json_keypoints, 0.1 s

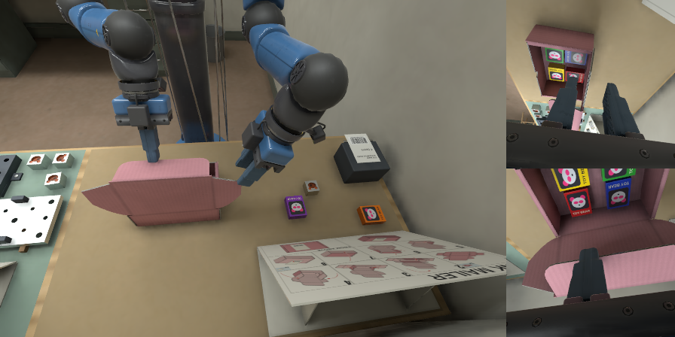R 462 -31 202, 47 -1 -89, 1 100 0, 0. L 532 158 225, 3 -41 -91, 100 -1 3, 34. Base. Camera 790 110 623, -55 14 -83, 12 99 8
{"right": {"points": [406.0, -30.7, 308.4, 461.7, -41.4, 202.2, 461.9, -21.4, 202.2]}, "left": {"points": [528.9, 207.1, 334.6, 558.9, 157.9, 226.0, 505.0, 158.4, 224.2]}, "base": [0.0, 0.0, 0.000]}

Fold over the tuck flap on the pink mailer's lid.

{"right": {"points": [405.0, -32.8, 316.2, 461.4, -59.9, 210.3, 461.5, -5.9, 210.3]}, "left": {"points": [529.1, 206.9, 334.3, 559.1, 157.7, 225.7, 505.2, 158.2, 223.9]}}
